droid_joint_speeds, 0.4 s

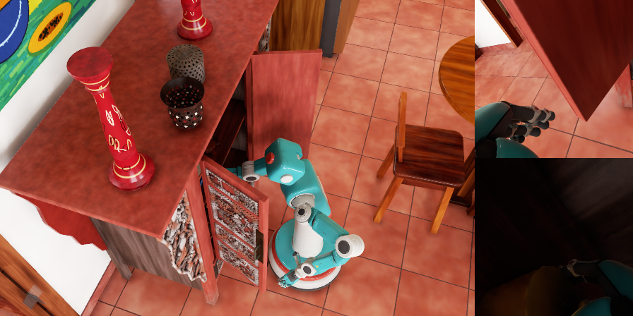R joints 59 15 1 49 -9 -56 32, 520 -287 57, 2 -2 -100, 81 -59 2, 49, tips 10 2 82, 17 61 83, 4 61 83, -6 26 41, -13 25 37. L joints 76 129 -113 138 22 -8 87, 204 289 132, 6 -39 -92, -92 -39 11, 63, tips 10 8 81, 14 -69 82, 3 -70 83, -8 -70 80, -19 -69 68. Torso joints 22. Camera 478 1010 2014, -8 -59 -81, -98 19 -4

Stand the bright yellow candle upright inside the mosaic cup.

[-0.03, 0.01, 0.02, 0.21, 0.03, -0.18, -0.05, 0.46, 0.000, 0.000, 0.000, 0.000, 0.000, 0.000, 0.000, 0.000, 0.000, 0.000, 0.000, -0.006, 0.000, 0.000, -0.003, 0.00, 0.00, 0.00, 0.00, 0.00, 0.00, 0.00, 0.00, 0.000, 0.000, 0.000, 0.000, 0.000, 0.000, 0.000, 0.000, 0.000, 0.000, 0.000, 0.000, 0.000, 0.000, 0.000, 0.000]
